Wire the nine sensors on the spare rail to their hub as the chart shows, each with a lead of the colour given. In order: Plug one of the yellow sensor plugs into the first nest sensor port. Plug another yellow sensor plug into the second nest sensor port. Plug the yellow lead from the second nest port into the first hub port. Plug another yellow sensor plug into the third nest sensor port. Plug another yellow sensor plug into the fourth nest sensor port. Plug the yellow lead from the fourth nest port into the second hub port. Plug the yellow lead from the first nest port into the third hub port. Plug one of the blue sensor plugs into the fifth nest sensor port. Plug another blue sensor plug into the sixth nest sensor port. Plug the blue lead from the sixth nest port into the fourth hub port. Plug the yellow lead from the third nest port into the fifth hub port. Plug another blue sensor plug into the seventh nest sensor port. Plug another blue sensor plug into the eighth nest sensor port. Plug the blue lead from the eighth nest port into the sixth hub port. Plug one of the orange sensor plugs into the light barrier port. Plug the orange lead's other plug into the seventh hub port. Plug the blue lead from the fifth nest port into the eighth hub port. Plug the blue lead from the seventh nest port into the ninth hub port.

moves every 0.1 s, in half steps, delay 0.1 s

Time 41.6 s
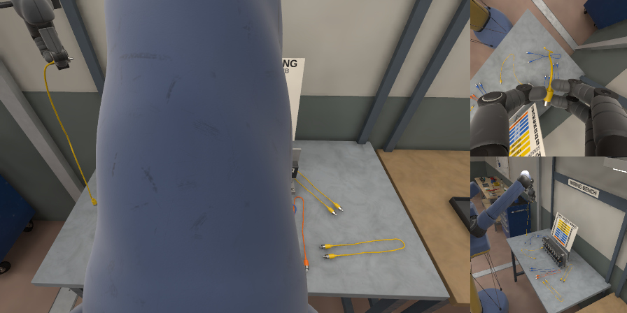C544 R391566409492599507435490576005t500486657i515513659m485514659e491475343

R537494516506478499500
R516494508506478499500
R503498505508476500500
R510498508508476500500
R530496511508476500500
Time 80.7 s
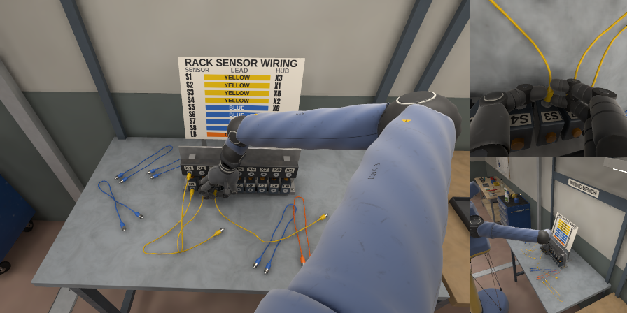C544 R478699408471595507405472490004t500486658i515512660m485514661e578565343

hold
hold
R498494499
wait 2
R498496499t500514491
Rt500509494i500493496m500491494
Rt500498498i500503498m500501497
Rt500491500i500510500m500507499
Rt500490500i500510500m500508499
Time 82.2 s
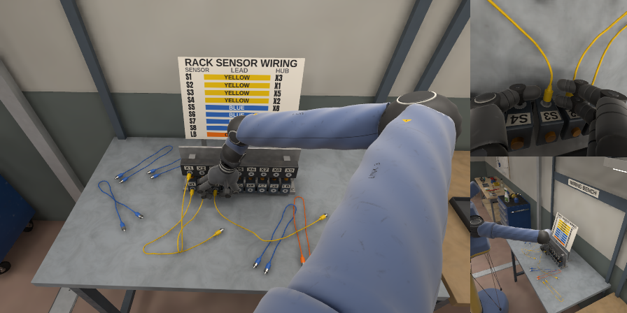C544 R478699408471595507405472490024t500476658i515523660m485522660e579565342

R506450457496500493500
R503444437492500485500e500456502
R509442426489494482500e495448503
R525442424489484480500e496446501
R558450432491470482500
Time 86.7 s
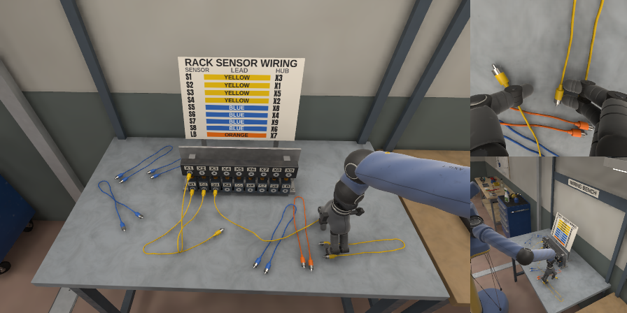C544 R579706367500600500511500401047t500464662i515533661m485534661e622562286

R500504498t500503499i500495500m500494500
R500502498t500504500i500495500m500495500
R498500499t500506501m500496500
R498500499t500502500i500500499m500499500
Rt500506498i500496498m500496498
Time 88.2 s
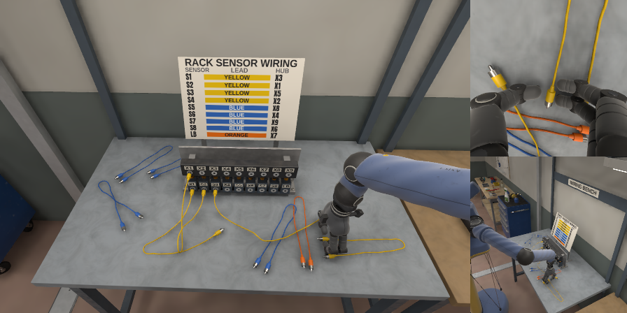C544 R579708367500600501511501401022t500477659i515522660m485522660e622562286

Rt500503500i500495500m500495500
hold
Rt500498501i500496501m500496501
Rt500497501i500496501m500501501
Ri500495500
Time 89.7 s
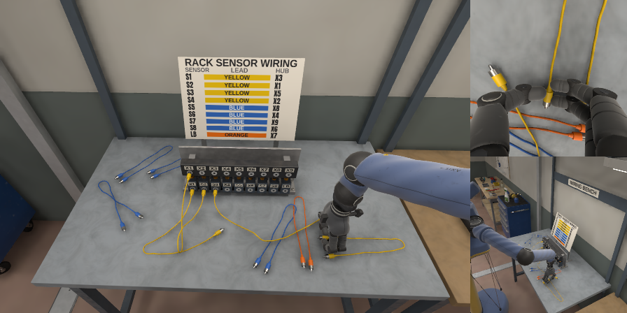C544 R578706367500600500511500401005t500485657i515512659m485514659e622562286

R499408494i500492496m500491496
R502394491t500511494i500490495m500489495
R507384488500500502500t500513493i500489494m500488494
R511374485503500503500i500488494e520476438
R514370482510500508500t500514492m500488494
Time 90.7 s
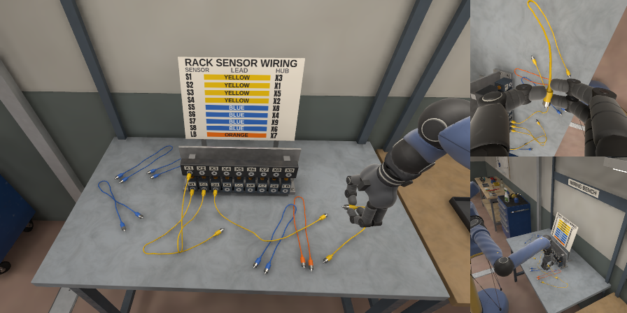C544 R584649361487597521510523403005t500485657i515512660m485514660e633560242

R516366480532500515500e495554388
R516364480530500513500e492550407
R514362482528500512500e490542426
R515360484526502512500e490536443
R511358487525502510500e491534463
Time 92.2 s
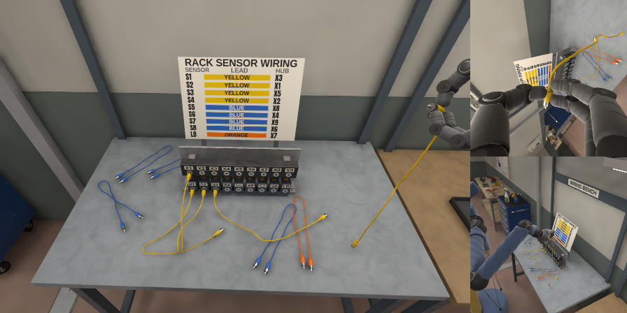C544 R592564355461563567494571430005t500485657i515512660m485514660e631570207

hold
hold
hold
R495498497
hold
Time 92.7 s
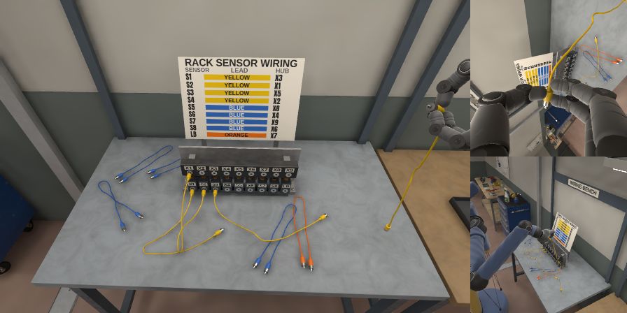C544 R592564355461563567494572430005t500485657i515512660m485514660e631570207

hold
hold
R488484501496502507500e500490500
R475472506492504516500e502480508
R457462510491504521500e505478519
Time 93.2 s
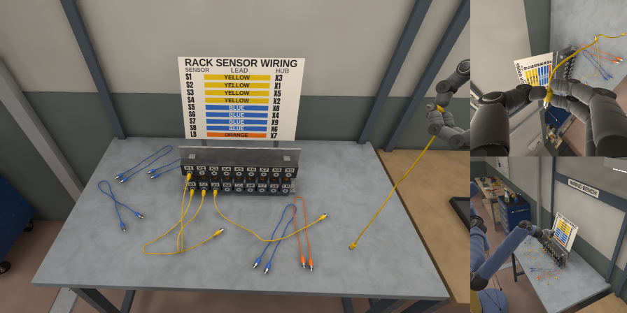C544 R591563355460563567492571430005t500485657i515512660m485514660e631569207

R445454509491502521500e505484528
R436448509491500521500e507484537
R436450507489500523500e505490538
R434456508485498522500
R430464507481496523500
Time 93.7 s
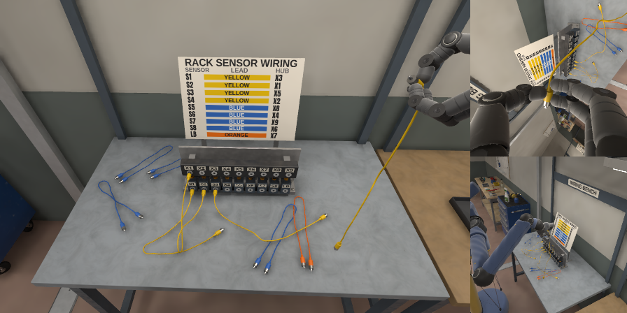C544 R577552358450560562478560423005t500485657i515512660m485514660e633564217

R411466507476496520500
R391462508473498517500
R372456508470498511500
R364454506468498506500
R363456504467498500500e483430624
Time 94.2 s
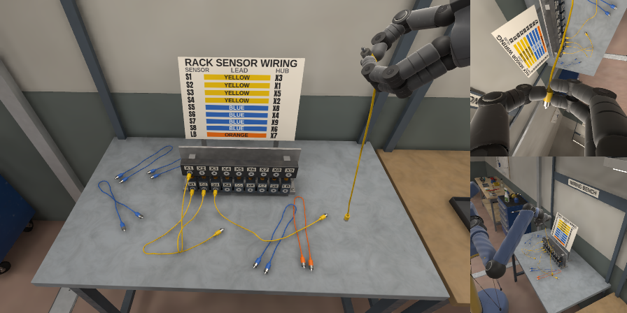C544 R552543360439563547471537412005t500486657i515512660m485514660e633554237

R365462504468500495500
R369472501469502491500
R379488503472502488500e460422608
R394494503474502486500e457414587
R396496503475502483500e449400578
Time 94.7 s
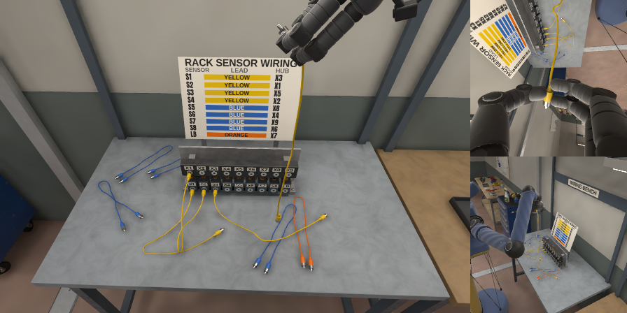C544 R519536361443577528470513405005t500486657i515512660m485514660e625534271

R390500504479504480500e438390575
R388502507481504480500e429380563
R388502507483506480500t500512494i500489494m500488494e420372550
R392502506485508479500t500510495i500491495m500490495e413382550
R394502505487508481500t500512494i500489494m500488494e406406564
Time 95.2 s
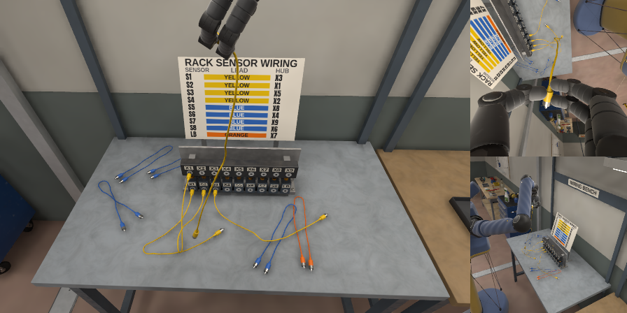C544 R490538363459590513467499406005t500486657i515512660m485514660e606501291

R397504507489508482500t500513493i500488494e404428571
R399504508491506482500t500510495i500491495m500490495e400430563
R397504509494508483500t500509495e392418545
R390506512494510483500e382422547
R383510520496510483500t500511494i500489494m500489494e372438556
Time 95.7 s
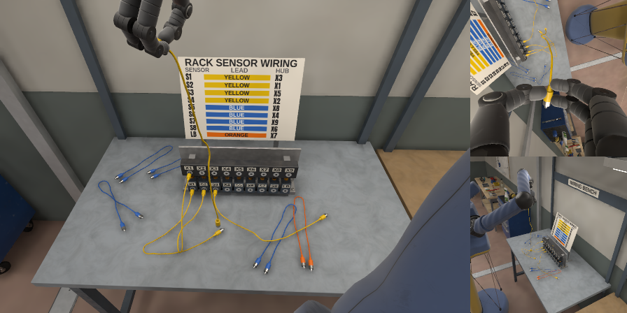C544 R464540366477597506459496409005t500486658i515512660m485514660e577476307

R386518538499510486500i500490494e369440544
R396524554499512488500e374454539
R402526563500512492500t500512493i500488494m500487494e375454526
R403530567503512495500t500514492i500487493m500486493e376452514
R405528566506514499500e390474523
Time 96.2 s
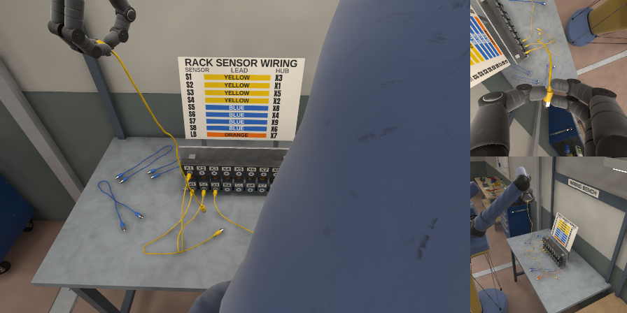C544 R435546378490599503450498414005t500486658i515512660m485514660e540460319

R405528566506514501500e406508544
R421530571507514504500e426526551
R437532573509514504500
R457530568509512504500
R468528563510512506500
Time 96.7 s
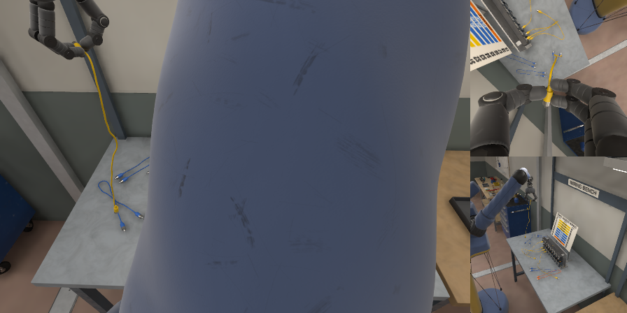C544 R413554397492599508439501421004t500486658i515511660m485514661e513459328

R474526562510514508500
R478524561510514508500e492546545
R479524559510512508500e498546542
R481524556511512510500e502542534
R487530540508512508500e507538527
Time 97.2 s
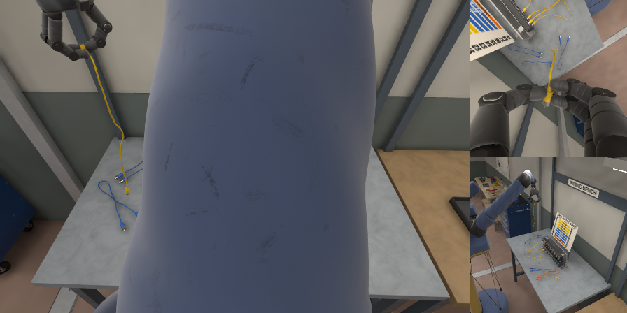C544 R406562414488598516430503429004t500486658i515511660m485514661e508468338

R495536522506512507500e514536525
R498526507503508505500t500513492m500487493e515526519
R500510500t500510495i500491495m500490495
hold
hold
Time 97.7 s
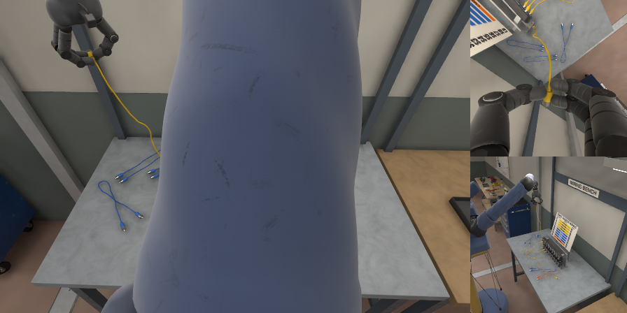C544 R404569421484597520424502435004t500486658i515511660m485514661e510474342

hold
R507530459493508498500
R516566422486516495500
R522584406485518496500t500511494i500490494m500489494e527530518
R524588404484516494500t500512493i500489494m500488494
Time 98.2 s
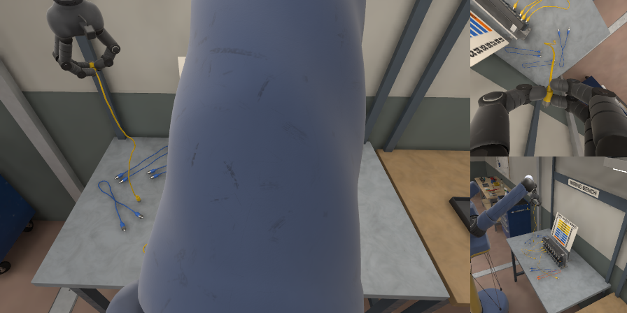C544 R406576413487598517421500439005t500485658i515511661m485514661e513477344

R525588399484516494500t500514492i500488493m500487493
R525586399486516493500i500487492m500486492
R526586397486516495500e529542520
R528586396486516495500e527542518
R533584397486518495500e529546520
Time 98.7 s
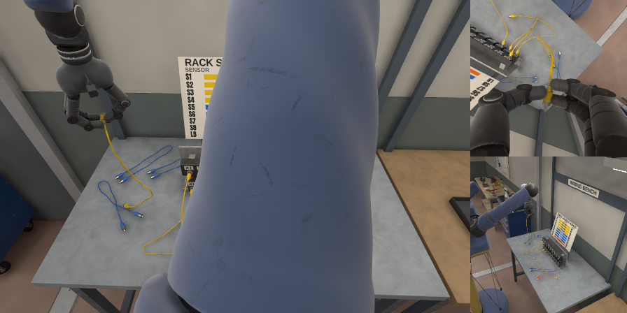C544 R414600387493600507412497452004t500486658i515511660m485514661e520485348

R536586403487518497500e532552521
R546590417489518497500
R559596430491518496500
R573596453495518495500e555564515
R587598477497518497500t500513492i500488493m500487493e562562508
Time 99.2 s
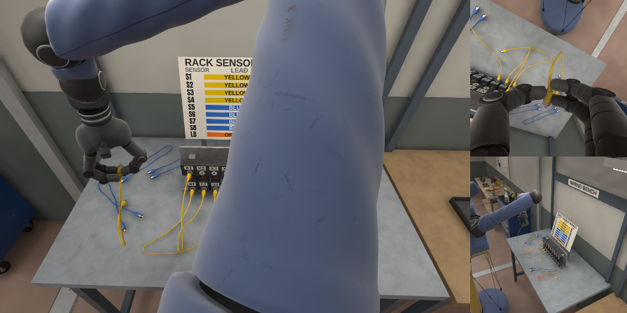C544 R426624363497600498405496468004t500486658i515511660m485514661e530499353

R594594496500518498500t500511494i500490495m500489495
R596590507501516498500t500512493i500489494m500488494
R598588515504516499500t500514492i500488493m500487493e582566488
R597588520502516501500t500514491i500487492m500486492e586566481
R595588526501514504500e595572475
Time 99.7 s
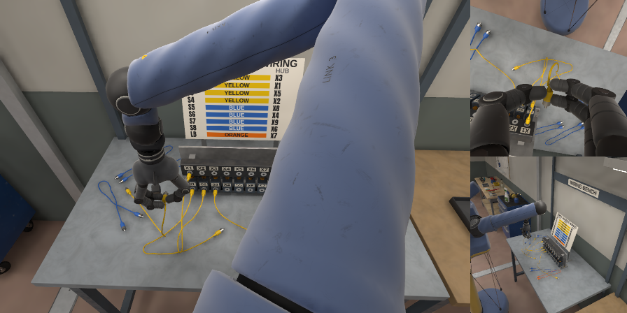C544 R452650363498600498401498484004t500486658i515511660m485514661e549516353

R593588535500510508500e599574466
R587590545499508515500i500487493e599582459
R584588556500506518500e601582451
R578586565499504523500e592580449
R569582572498502525500e574578455
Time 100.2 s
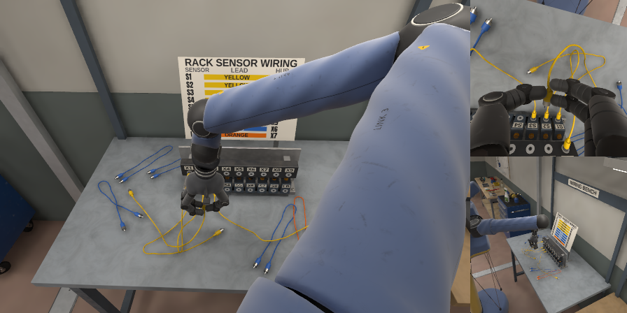C544 R476675374488599497401487493004t500486658i515511660m485514661e574535344

R555572575499500523500e548566470
R536562572502500516500e522558489
R518546568502500510500e502562501
R506534560e496556509
R502528549
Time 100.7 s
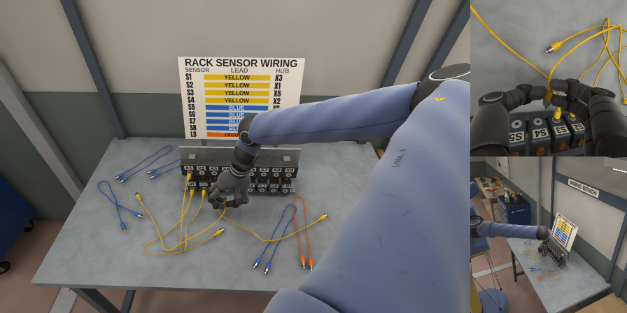C544 R488693394471596495404471494004t500486658i515510660m485514661e584552338

R499520537
R497506521t500511494i500490495m500489494
Rt500510494i500491495
hold
hold
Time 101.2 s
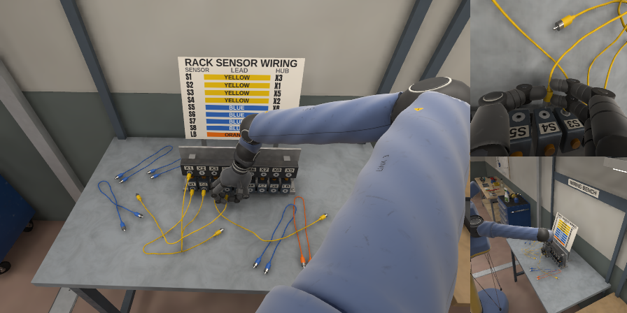C544 R489699402471596496405470494004t500486658i515511661m485514661e581558341

hold
hold
R498496500
R499498504506498501500
R499498506510498500500
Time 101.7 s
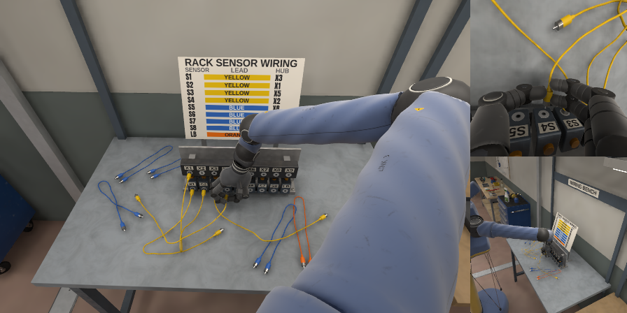C544 R489699402471596496405471494004t500486658i515511661m485514661e581558341

R500498508
R500496508
R498498509502500500500
R498498509504500501500
R500496508506502501500
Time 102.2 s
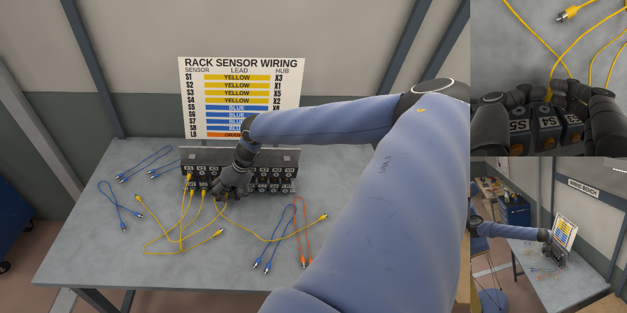C544 R489699405471596500405471492004t500486658i515511661m485514661e581558340

R502494508508502500500
R500494508508502500500t500512493i500490494m500489494
R498494511t500514492i500489493m500487493
R499494513t500515491i500487493m500486493
R497494515
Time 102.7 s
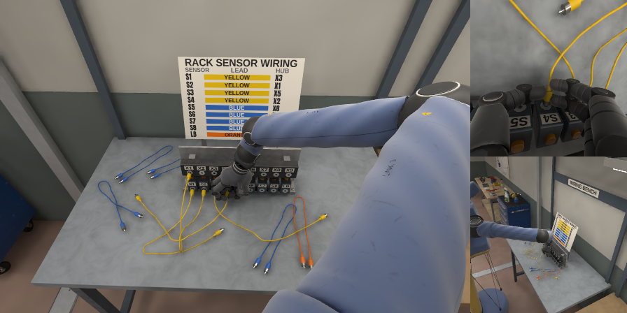C544 R489699407470595505405471491004t500485659i515510660m485513661e583559339

R497494515
R499494513
R498496499
hold
hold
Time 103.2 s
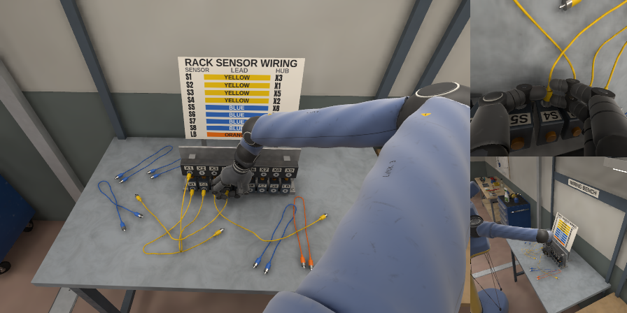C544 R489699408471595507405471492004t500485659i515510660m485513661e583559339

hold
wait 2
R498494499
R497494497
hold
hold
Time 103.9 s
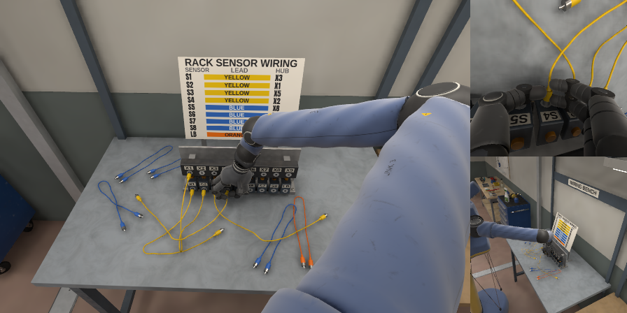C544 R489699408470595506405471492003t500485659i515510660m485512661e583559339

R497496497t500514491i500490494m500488493
Rt500505496i500499497m500497496
Rt500495498i500508499m500506498
Rt500491500i500512500m500509499
Rt500491501i500512501m500510501
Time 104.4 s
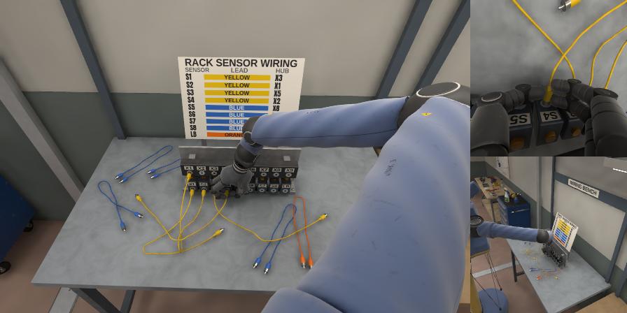C544 R489699408470595506405471492009t500483658i515514659m485515659e583559339

Ri500507501m500506501
Rt500499500i500502500m500502500
R500494498
R503480489500500498500i500499500
R506462476499500496500
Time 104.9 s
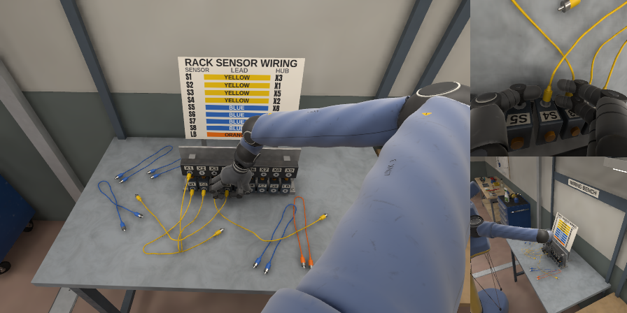C544 R489698407471595506405471491024t500476659i515523660m485522660e583559339

R505446453496500491500
R496442435492500485500e501458498
R476440428491498482500e477452516
R451442427491492480500e449450537
R417450446491486482500e422458558
